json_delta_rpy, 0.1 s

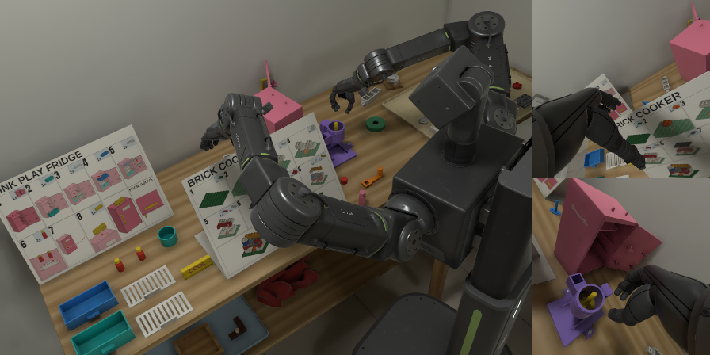R 514 -205 169, 3 5 -100, 98 18 4, 22, tips 13 22 105, 20 56 105, 5 56 105, -8 34 56, -18 33 50. L 507 261 340, 0 0 -100, -100 0 0, 81, tips 13 10 103, 18 -89 104, 3 -90 105, -11 -90 102, -24 -88 86. Base. Camera -266 830 1178, 53 -47 -70, -73 -67 -10

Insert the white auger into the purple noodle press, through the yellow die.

{"right": {"position": {"x": -1.3, "y": 2.2, "z": 0.1}, "rotation": {"roll": 1.8, "pitch": 0.2, "yaw": -1.0}, "grip": 0.28}}
